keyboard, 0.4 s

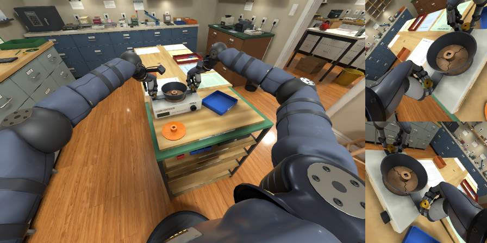R 61 361 617, 0 100 0, -75 0 67, 19, tips 15 31 124, 21 66 125, 4 64 125, -13 60 122, -27 62 109. L -152 361 547, 0 100 0, -13 0 -99, 20, tips 15 -29 124, 21 -64 126, 4 -62 126, -12 -58 122, -28 -60 109. Base. Head -28 46. Camera 1288, 0 72 69, 100 0 0

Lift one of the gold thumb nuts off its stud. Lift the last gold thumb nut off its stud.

R> d1 r10 q8 x15 L> r10 q7 x15
